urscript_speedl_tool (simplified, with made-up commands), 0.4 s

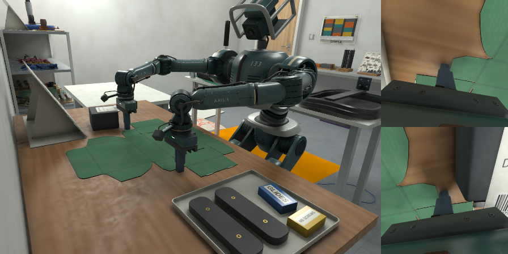R -262 387 1050, 0 100 0, -57 0 82, 0. L -20 387 699, 0 100 1, -57 -1 82, 0. Base. Camera 399, 1 34 94, 100 -3 0

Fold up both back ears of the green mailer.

right: speedl(in_tool([-0.001, -0.026, -0.052, 0.00, 0.00, 0.00]), a=5)
right: rq_move(255)
left: speedl(in_tool([-0.001, 0.023, -0.051, 0.00, 0.00, 0.00]), a=5)
left: rq_move(255)
set_base([0.000, 0.000, 0.000])
